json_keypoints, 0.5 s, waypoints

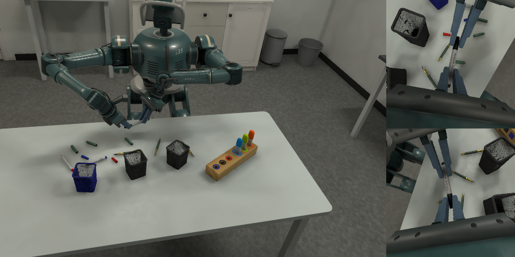R 396 -210 145, -23 55 -81, 92 39 0, 11. L 365 -138 144, 19 -44 -88, -92 -40 1, 11. Base. Camera 1535 -268 1045, -75 23 -62, 23 97 9
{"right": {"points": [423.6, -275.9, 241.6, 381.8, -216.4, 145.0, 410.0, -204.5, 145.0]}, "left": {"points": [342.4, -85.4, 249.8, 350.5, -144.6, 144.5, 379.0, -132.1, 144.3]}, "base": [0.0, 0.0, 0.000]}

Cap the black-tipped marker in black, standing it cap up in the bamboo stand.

{"right": {"points": [423.4, -274.2, 241.2, 384.9, -211.3, 145.9, 404.3, -203.0, 145.9]}, "left": {"points": [342.3, -85.8, 249.1, 354.9, -144.5, 144.7, 375.0, -135.8, 144.5]}}
